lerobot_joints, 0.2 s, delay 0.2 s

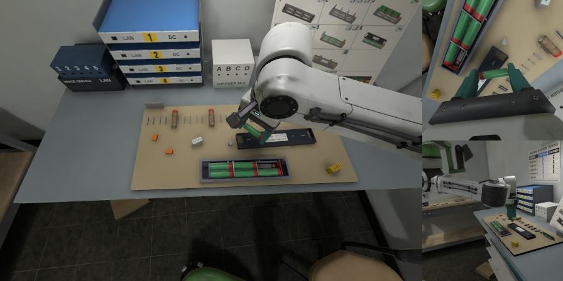R joints 32 76 -93 125 78 -98 117, 738 167 83, -2 -4 -100, 41 91 -4, 64. Torso joints 433. Base. Head 18 65. Camera 500 214 471, 40 13 -91, 31 -95 0
{"j1.pos": 31.8, "j2.pos": 76.2, "j3.pos": -92.6, "j4.pos": 124.7, "j5.pos": 78.2, "j6.pos": -97.7, "j7.pos": 116.8, "grip.pos": 69, "t1.pos": 432.7, "forward.pos": 0.0, "left.pos": 0.0, "turn_left.pos": 0.0, "pan.pos": 18.2, "tilt.pos": 65.0}

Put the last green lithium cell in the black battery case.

{"j1.pos": 39.0, "j2.pos": 78.6, "j3.pos": -97.2, "j4.pos": 136.0, "j5.pos": 77.2, "j6.pos": -97.3, "j7.pos": 94.4, "grip.pos": 65, "t1.pos": 433.2, "forward.pos": 0.0, "left.pos": 0.0, "turn_left.pos": 0.0, "pan.pos": 18.1, "tilt.pos": 65.0}
